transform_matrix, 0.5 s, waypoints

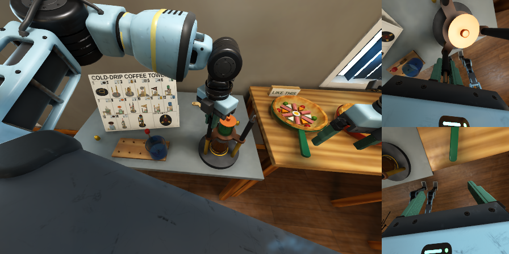R 483 -300 1042, 0 0 -100, 24 -97 0, 104. L 454 58 1017, 0 0 -100, -49 -87 0, 17. Base. Head 20 52. Camera 163 26 1352, 58 21 -78, 34 -94 0
right matrix: 0.971 0.238 -0.002 0.483 0.238 -0.971 0.001 -0.300 -0.001 -0.001 -1.000 1.042; gripper: 0.104
left matrix: 0.870 -0.492 -0.001 0.454 -0.492 -0.870 0.004 0.058 -0.003 -0.003 -1.000 1.017; gripper: 0.017
base: 0.000 0.000 0.000
head: 0.352 0.901

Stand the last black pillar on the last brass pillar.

right matrix: 0.971 0.238 -0.001 0.483 0.238 -0.971 0.001 -0.300 0.000 -0.002 -1.000 1.042
left matrix: 0.870 -0.493 0.001 0.454 -0.493 -0.870 0.004 0.058 -0.001 -0.004 -1.000 1.015; gripper: 0.028
